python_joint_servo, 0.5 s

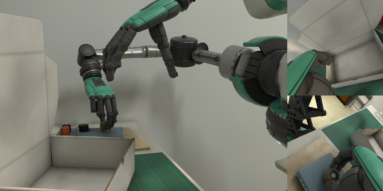R joints 124 59 -115 72 138 -95 -101, 513 -335 65, -1 0 -100, -38 92 0, 28, tips 15 26 124, 24 68 125, 6 69 125, -10 41 62, -21 40 56. L joints 126 36 -75 113 83 -101 75, 464 49 244, -1 0 -100, -100 0 1, 96, tips 15 12 123, 21 -106 124, 4 -106 125, -13 -107 122, -28 -104 102. Torso joints 170. Base. Camera 560 661 296, -16 -98 -15, -99 16 -1
right.servo_j([2.161, 1.025, -2.005, 1.257, 2.415, -1.659, -1.764])
right.gripper.move(0.028)
right.move_thumb(0.015, 0.026, 0.124)
right.move_index(0.024, 0.068, 0.125)
right.move_middle(0.006, 0.069, 0.125)
right.move_ring(-0.010, 0.041, 0.062)
right.move_little(-0.021, 0.040, 0.056)
left.servo_j([2.198, 0.625, -1.307, 1.966, 1.442, -1.755, 1.307])
left.gripper.move(0.096)
left.move_thumb(0.015, 0.012, 0.123)
left.move_index(0.021, -0.106, 0.124)
left.move_middle(0.004, -0.106, 0.125)
left.move_ring(-0.013, -0.107, 0.122)
left.move_little(-0.028, -0.104, 0.102)
torso.move(0.170)
base.move(0.000, 0.000, 0.000)

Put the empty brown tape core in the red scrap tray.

right.servo_j([2.181, 0.911, -2.014, 1.094, 2.485, -1.487, -1.463])
right.gripper.move(0.012)
right.move_thumb(0.015, 0.030, 0.123)
right.move_index(0.024, 0.067, 0.125)
right.move_middle(0.006, 0.066, 0.124)
right.move_ring(-0.010, 0.041, 0.061)
right.move_little(-0.021, 0.039, 0.056)
left.servo_j([2.195, 0.626, -1.309, 1.967, 1.440, -1.753, 1.307])
